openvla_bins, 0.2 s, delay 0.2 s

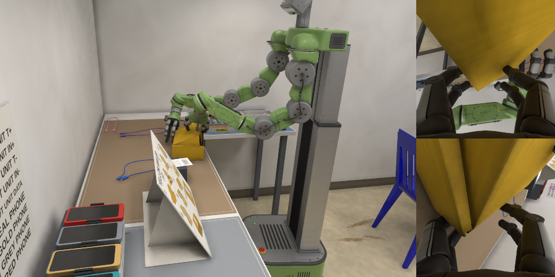R -208 -5 1725, -15 86 -49, 6 -49 -87, 50, tips 18 -33 147, 18 33 146, -18 33 147, -18 -33 146. L -64 -59 1670, -15 45 88, -98 -15 -9, 60, tips 18 38 146, 18 -38 147, -18 -38 146, -18 38 147. Base. Camera 1464, 3 -93 -35

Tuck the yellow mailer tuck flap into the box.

128 128 128 128 128 128 98 128 128 128 128 128 128 128 128 128 128 128 128 128 133 130 129 136 107 103 128 128 128 128 128 128 128 128 128 128 128 128 128 128 128
